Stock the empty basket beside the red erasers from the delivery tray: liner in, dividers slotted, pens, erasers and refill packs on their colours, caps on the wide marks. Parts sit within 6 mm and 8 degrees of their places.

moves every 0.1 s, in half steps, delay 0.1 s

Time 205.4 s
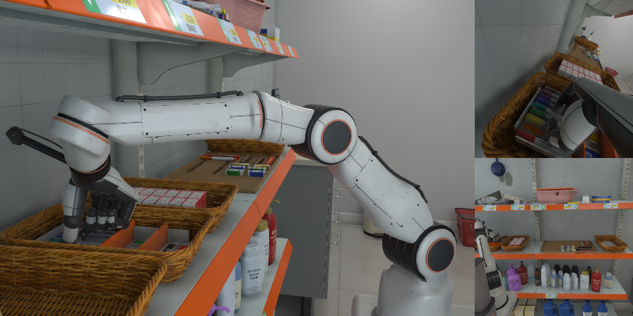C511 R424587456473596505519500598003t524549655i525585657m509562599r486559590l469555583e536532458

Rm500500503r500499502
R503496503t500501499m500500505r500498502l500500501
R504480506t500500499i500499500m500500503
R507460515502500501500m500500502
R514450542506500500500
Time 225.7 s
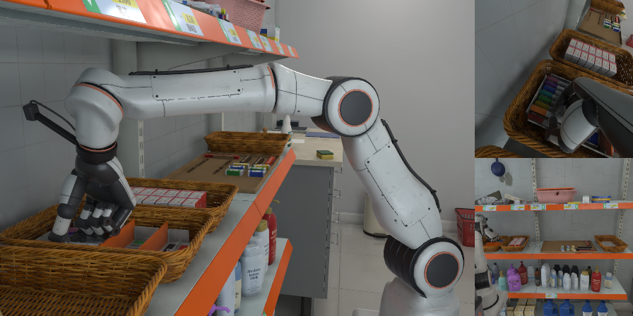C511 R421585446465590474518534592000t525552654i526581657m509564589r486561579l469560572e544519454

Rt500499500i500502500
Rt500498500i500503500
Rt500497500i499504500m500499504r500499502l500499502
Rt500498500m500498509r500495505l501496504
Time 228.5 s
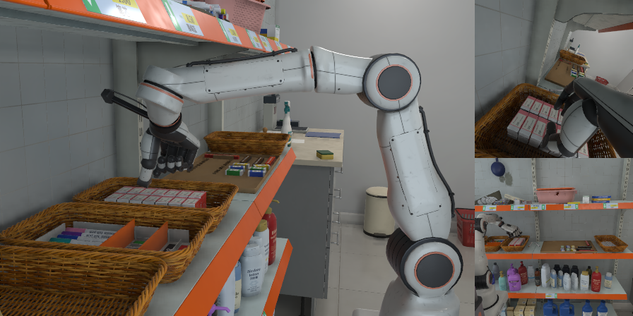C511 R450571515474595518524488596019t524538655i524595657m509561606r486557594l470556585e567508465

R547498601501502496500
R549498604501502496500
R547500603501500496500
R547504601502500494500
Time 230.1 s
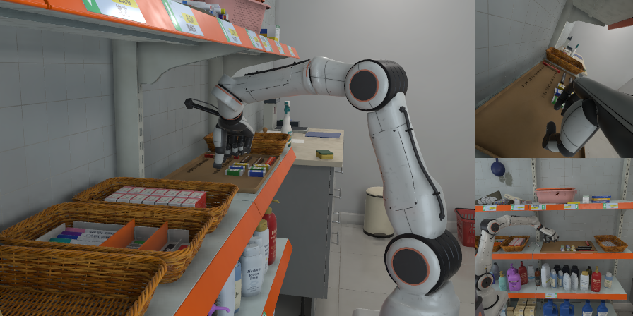C511 R489580603487598515522489597019t524538655i524595657m509561606r486557594l470556585e567511487

R539518583
R532514568
R524510550504502500500
R515506529
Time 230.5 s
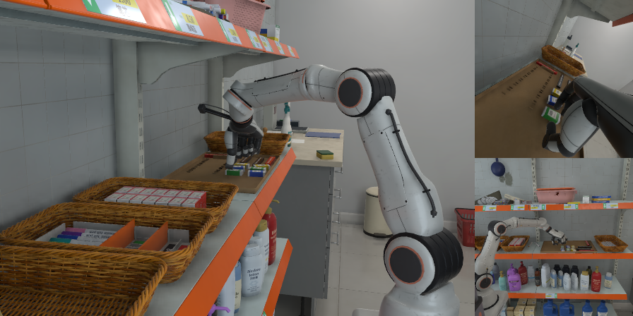C511 R497584621488598515521488597019t524538655i524595657m509561606r486557594l470556585e565515496

R509502516503500499500
R504500506
hold
hold
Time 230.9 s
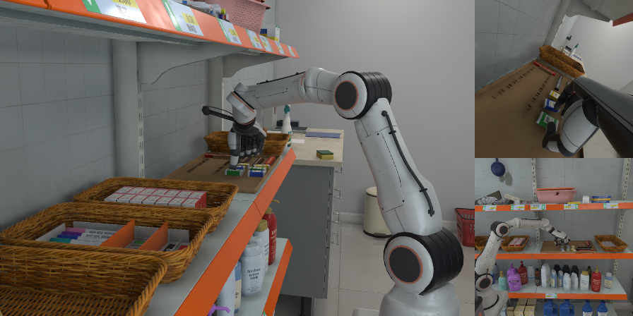C511 R499586626489598516522487597019t524538655i524595657m509561606r486557594l470556585e565517499

hold
hold
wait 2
R500498496
hold
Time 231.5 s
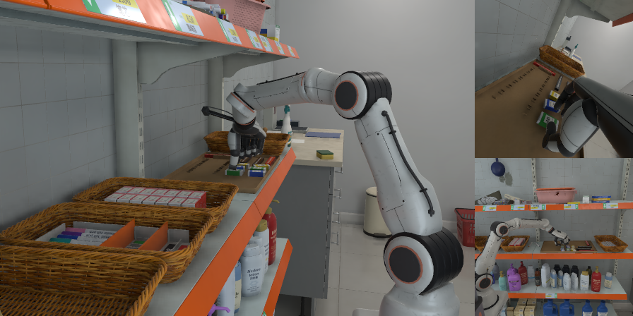C511 R499586626489598516522487597019t524538655i524595657m509561606r486557594l470556585e565517499

R500498496
hold
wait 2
R501502498
R500506496
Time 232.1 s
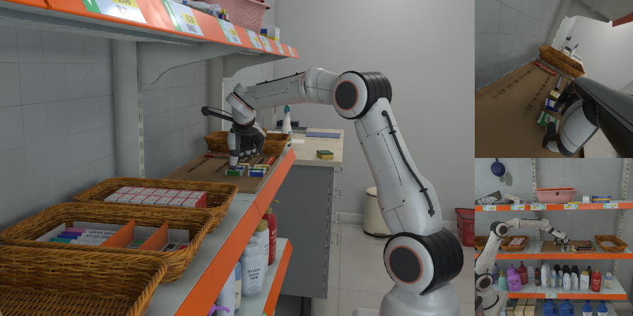C511 R499586626489598516522487597019t524538655i524595657m509561606r486557594l470556585e565517499

R500508496
R500508496
R499510497
R499510497
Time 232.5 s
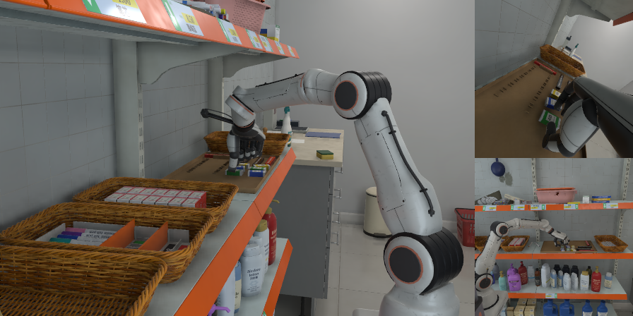C511 R498588625489598516522487597019t524538655i524595657m509561606r486557594l470556585e564517499

R501508498
R503508497
R503510497
R501508498
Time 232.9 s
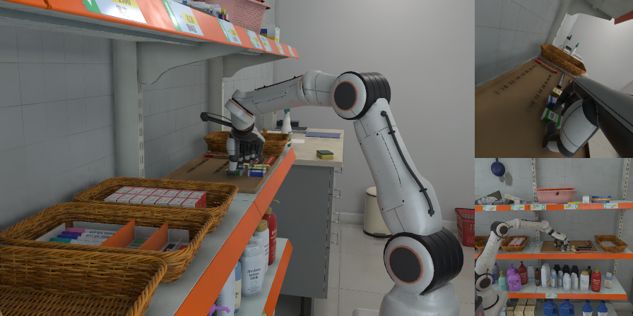C511 R498590625489598516522487597019t524538655i524595657m509561606r486557594l470556585e564517499

hold
hold
Rt500505499i500498500
Rt500510499i501492500
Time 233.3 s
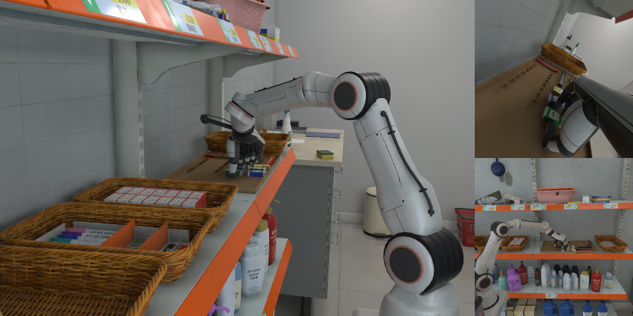C511 R498591625489598516522487597019t524538655i524595656m509561606r486557594l470556585e564517499

Rt500513500i502488500
Rt500498500i500500499
Rt500500498i500499497m500500498r500500498l500500498
Rt501503496i501496496m500499495r500500496l500500496
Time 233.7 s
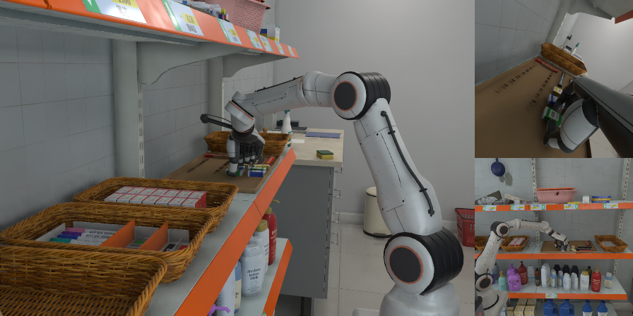C511 R498591625489598516522487597012t524543655i525591657m509561606r486557594l470556585e564517499

Rt501506497i501494498r500500496l501500496
Rm500500495r500500496l501501496
Rt501507498i501494498m500500495r500500496l501501496
Rm500500495r500500496
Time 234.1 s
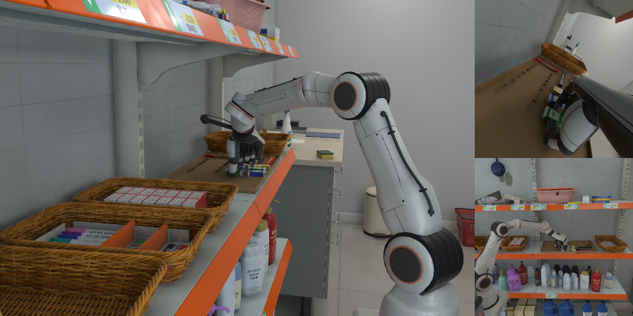C511 R498592625489598516522487597010t525544654i525590656m509561599r486557588l470557580e564517499

Rm500500496r499501496l500501497
R501494496m500500496r499501496l500501497
R502480494m500500496r500501496l500501497
R500464489m500501496r500501497l500501497
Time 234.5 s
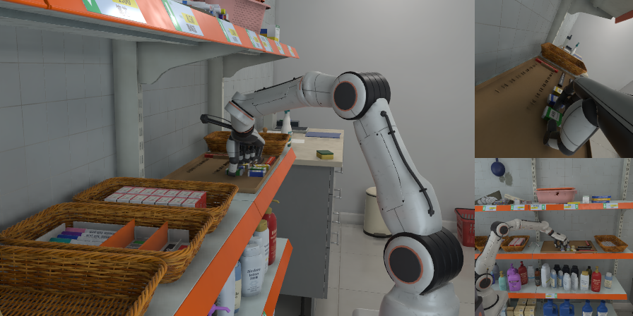C511 R498591625489598516522487597010t525544654i525590655m509561593r486558583l470558576e564517499

R491458462
R482464429501500498500m500502498r499502498l500501498
R475470407
R472474398501500498500
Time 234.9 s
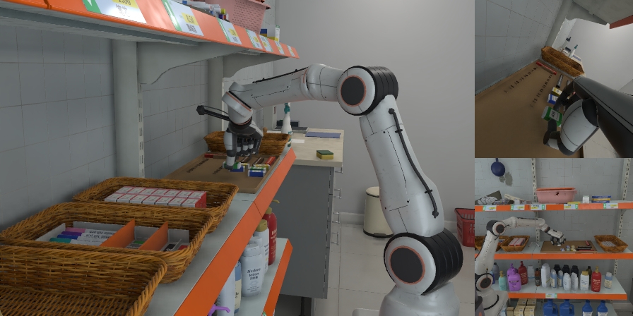C511 R495583615490598517522486597011t525544654i525590655m509563590r486560580l469559573e566514494

R472476393501500498500
R472476393500500496500
R472478393500500496500
R471480395
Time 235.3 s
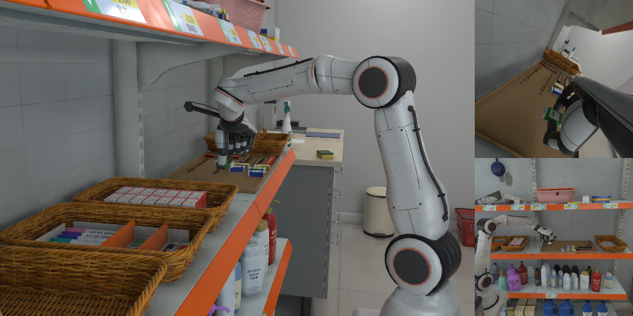C511 R489578593491598519522483596011t525544654i525590655m509563589r486560580l469559572e571509481

R470480393501498498500
R471480395
R472480393
R471482395499500497500
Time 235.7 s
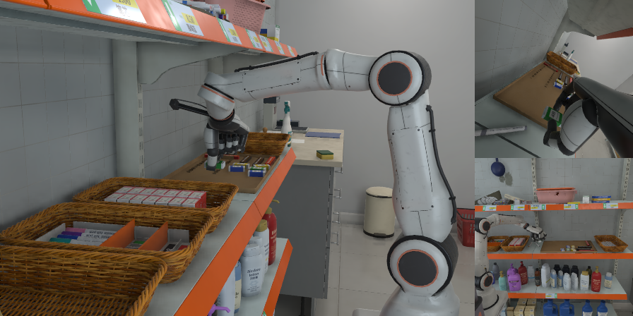C511 R483574570492597521521481596011t525544654i525590655m509563589r486560580l469559572e575507473

R471484395501498498500
R471484395501498498500
R472484393501498498500
R471486395503498499500
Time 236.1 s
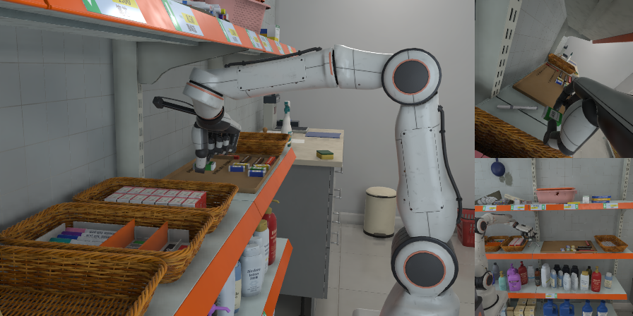C511 R477570547493597523520478596011t525544654i525590655m509563589r486560580l469559572e578506468

R472488393503498499500
R471488391503498499500
R471490395503500499500
R470492393503500499500
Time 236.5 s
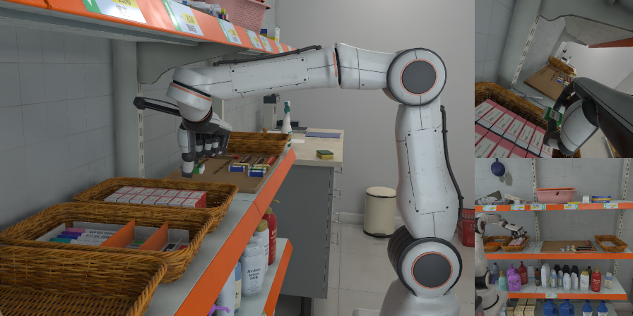C511 R471567524493596528519474595011t525544654i525590655m509563589r486560580l469559572e578506465

R469494394503498499500
R470496393
R472502393503498499500
R471506395503498499500t501508497i500494499m500501499r500501499
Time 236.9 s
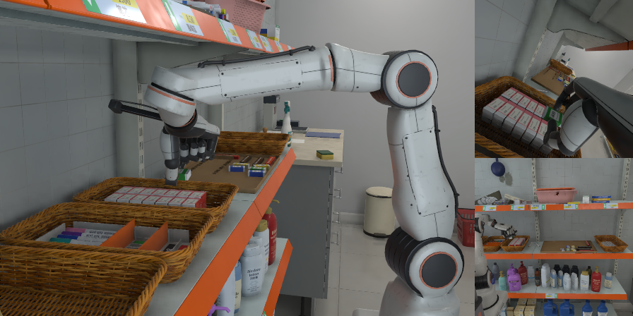C511 R465565501493595531519471594011t525544654i525590655m509563589r486560580l469559572e572507462

R470514393502498501500
R470522397502498501500
R471532406503498499500
R474540415
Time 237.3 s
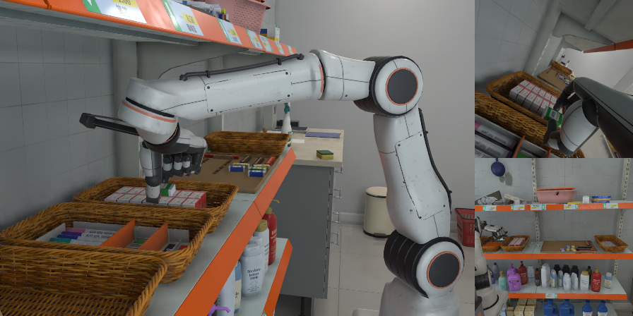C511 R458569479492593535518467593012t525544654i525590656m509564589r486561579l469559572e563510456

R482540435500500500500
R488534457
R494522476
R496512488
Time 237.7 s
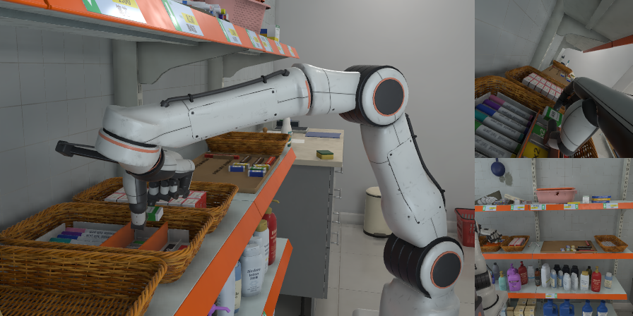C511 R454577466493593536518466592012t525544654i525590656m509564589r486561579l469559572e555514450

R500504494500498500500
hold
R502498501
hold
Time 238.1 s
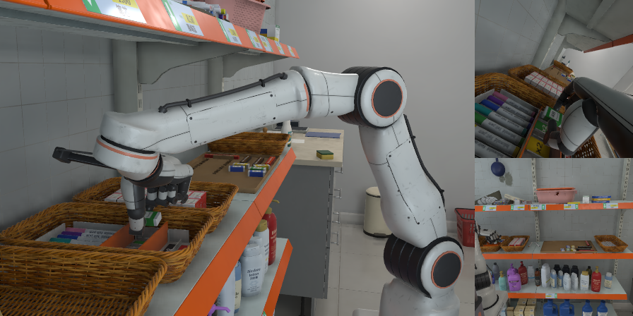C511 R454578465492593536517465592012t525544654i525590656m509564589r486561579l469559572e554514449

hold
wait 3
R504498506
hold
hold
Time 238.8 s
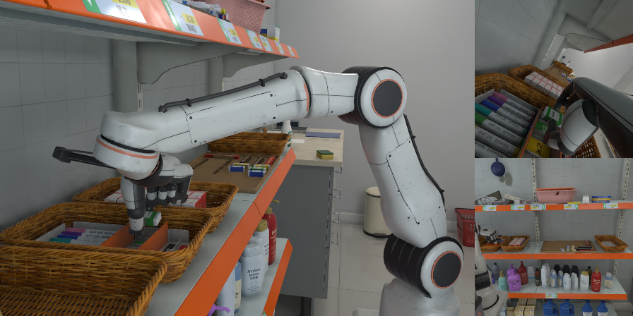C511 R454578465492593536517466592012t525544654i525590656m509564589r486561579l469559572e554514449

hold
R506512502
R507524503499502502500
R507528503
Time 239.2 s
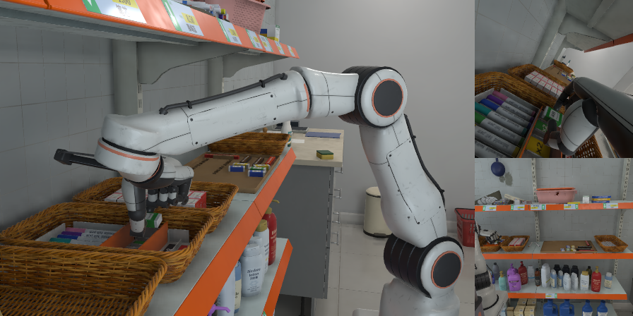C511 R454580465492593536517466592012t525544654i525590656m509564589r486561579l469559572e554514449

R506524502
R504518501
R502512501
hold
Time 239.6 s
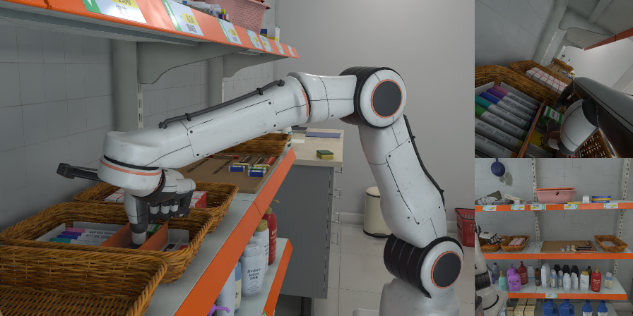C511 R455585465492593536518466592012t525544654i525590656m509564589r486561579l469559572e553515449

hold
R503498503
hold
hold
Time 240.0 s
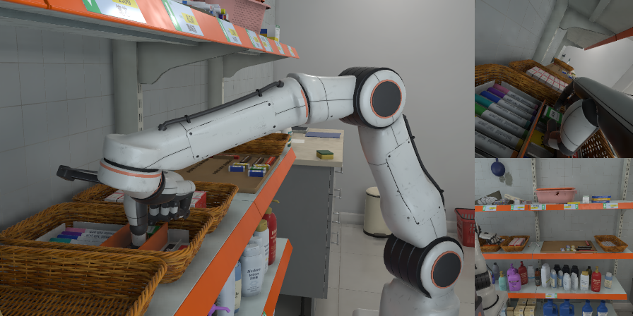C511 R455586466492593536518466592012t525544654i525590656m509564589r486561579l469559572e553515449

hold
R502500501
R500504500
hold
R502500501t501506498i501495499
Rt500502499i500498499
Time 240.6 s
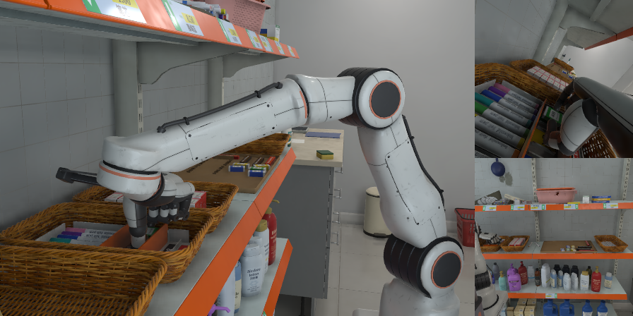C511 R455586465492593536518466592012t525544654i525590656m509564589r486561579l469559572e553515449

Rt500499500i500501500
Rt500499500
Rt500498500i500502500
Rt500498500
